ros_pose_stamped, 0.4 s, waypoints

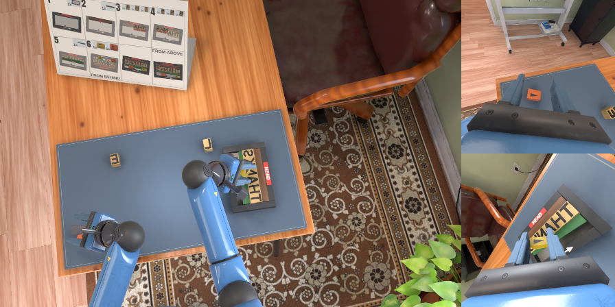R 613 -129 833, 31 -56 -77, -83 23 -51, 35. L 402 315 850, 11 78 -61, 99 -13 0, 54. Base. Camera 205 -118 2211, 32 3 -95, 10 -99 0
right_pose: {position: {x: 0.6129, y: -0.1293, z: 0.8327}, orientation: {x: 0.517, y: -0.785, z: 0.340, w: 0.024}}
right_gripper: {position: 0.0351}
left_pose: {position: {x: 0.4018, y: 0.3150, z: 0.8498}, orientation: {x: -0.676, y: -0.591, z: -0.332, w: 0.289}}
left_gripper: {position: 0.0540}
base: {forward: 0.0000, left: 0.0000, turn_left: 0.000}

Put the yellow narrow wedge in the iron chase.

right_pose: {position: {x: 0.6051, y: -0.1099, z: 0.8352}, orientation: {x: 0.660, y: -0.634, z: 0.361, w: 0.179}}
right_gripper: {position: 0.0312}
left_pose: {position: {x: 0.4020, y: 0.3149, z: 0.8496}, orientation: {x: -0.676, y: -0.591, z: -0.332, w: 0.289}}
